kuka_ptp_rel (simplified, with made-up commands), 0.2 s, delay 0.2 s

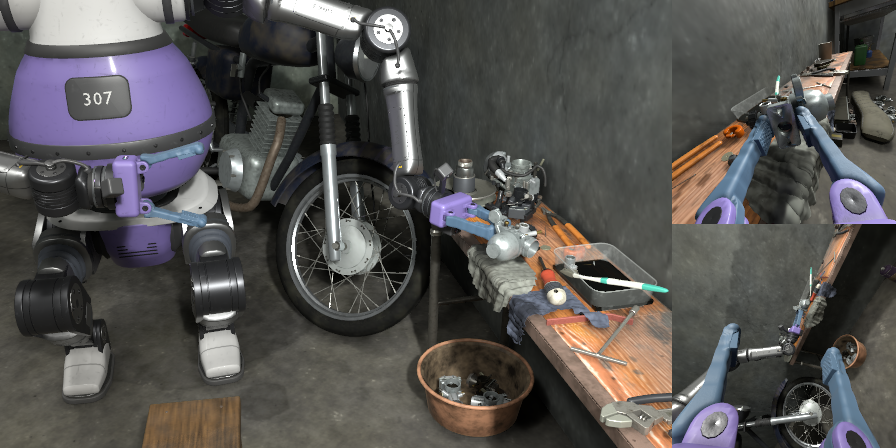R joints 59 12 -85 73 -17 25 -20, 500 174 220, 5 100 -7, 8 -7 -99, 100. L joints 40 71 -105 72 -51 -65 -12, 454 687 68, 86 50 -4, 50 -86 5, 28. Torso joints 7. Camera 1535 204 615, -89 16 -42, 19 98 -3

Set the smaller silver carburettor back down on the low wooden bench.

L: PTP_REL {A1 -1.13, A2 -2.01, A3 0.00, A4 -2.89, A5 -0.08, A6 -0.23, A7 1.36}
L: GRIP(0.0)
